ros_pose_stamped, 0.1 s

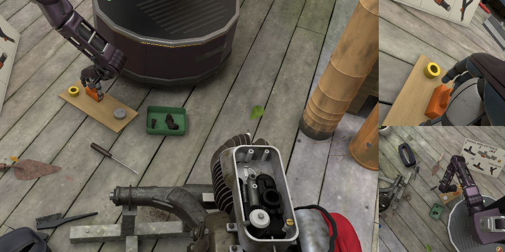R 121 -385 90, 0 0 -100, -99 -14 0, 42, tips 13 2 105, 12 77 105, 6 37 62, -8 33 55, -18 33 50. Base. Camera 961 -812 1041, -44 47 -76, 63 77 11
pose: {position: {x: 0.1211, y: -0.3849, z: 0.0901}, orientation: {x: -0.756, y: 0.654, z: -0.002, w: 0.001}}
gripper: {position: 0.0424}
thumb: {thumb_x: 0.0127, thumb_y: 0.0018, thumb_z: 0.1045}
index: {index_x: 0.0122, index_y: 0.0768, index_z: 0.1051}
middle: {middle_x: 0.0056, middle_y: 0.0368, middle_z: 0.0621}
ring: {ring_x: -0.0079, ring_y: 0.0335, ring_z: 0.0554}
little: {little_x: -0.0175, little_y: 0.0325, little_z: 0.0500}
base: {forward: 0.0000, left: 0.0000, turn_left: 0.000}

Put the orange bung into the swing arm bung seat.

pose: {position: {x: 0.1073, y: -0.3744, z: 0.1067}, orientation: {x: -0.768, y: 0.641, z: -0.001, w: 0.012}}
gripper: {position: 0.0428}
thumb: {thumb_x: 0.0127, thumb_y: 0.0019, thumb_z: 0.1045}
index: {index_x: 0.0122, index_y: 0.0772, index_z: 0.1048}
middle: {middle_x: 0.0056, middle_y: 0.0369, middle_z: 0.0617}
ring: {ring_x: -0.0080, ring_y: 0.0340, ring_z: 0.0549}
little: {little_x: -0.0174, little_y: 0.0325, little_z: 0.0501}
